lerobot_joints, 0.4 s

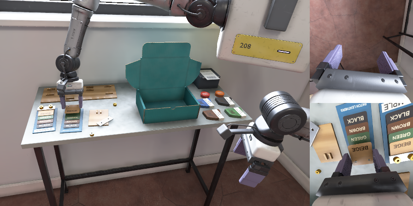R joints -10 102 -63 88 -1 21 71, 209 -684 844, 27 14 -95, 44 -90 -1, 56. L joints 54 13 -68 104 -121 99 -7, 443 -37 963, 2 -16 -99, -100 -9 0, 94. Torso joints 395. Base. Camera 900 -199 1395, -82 -16 -54, -25 97 8
{"right_j1.pos": -9.7, "right_j2.pos": 102.4, "right_j3.pos": -62.9, "right_j4.pos": 88.2, "right_j5.pos": -0.7, "right_j6.pos": 21.1, "right_j7.pos": 71.5, "right_grip.pos": 60, "left_j1.pos": 54.4, "left_j2.pos": 13.3, "left_j3.pos": -67.6, "left_j4.pos": 103.6, "left_j5.pos": -121.2, "left_j6.pos": 99.4, "left_j7.pos": -6.7, "left_grip.pos": 100, "t1.pos": 395.4, "forward.pos": 0.0, "left.pos": 0.0, "turn_left.pos": 0.0}

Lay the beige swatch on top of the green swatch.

{"right_j1.pos": -10.2, "right_j2.pos": 101.6, "right_j3.pos": -62.4, "right_j4.pos": 87.6, "right_j5.pos": -1.3, "right_j6.pos": 20.9, "right_j7.pos": 71.8, "right_grip.pos": 47, "left_j1.pos": 54.4, "left_j2.pos": 13.3, "left_j3.pos": -67.6, "left_j4.pos": 103.6, "left_j5.pos": -121.2, "left_j6.pos": 99.4, "left_j7.pos": -6.7, "left_grip.pos": 100, "t1.pos": 395.4, "forward.pos": 0.2, "left.pos": 0.1, "turn_left.pos": 0.0}
